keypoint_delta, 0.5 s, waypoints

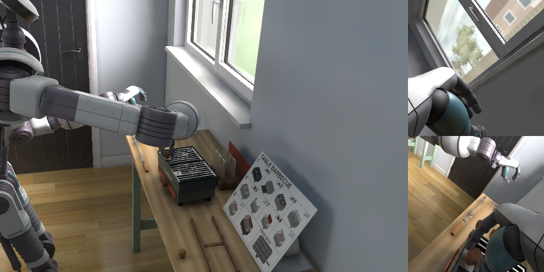R -100 893 1690, -1 100 0, -47 -1 88, 0, tips 5 45 153, 39 73 155, 9 56 87. L -291 869 2216, 39 69 61, -36 73 -59, 24, tips 22 -36 153, 30 -80 155, 6 -81 155. Base. Camera 1053, 3 43 90, 100 -7 0

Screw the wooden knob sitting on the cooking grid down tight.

R500500500t516504498i489496497m500500500 Lt500500500i500499500 B500500500
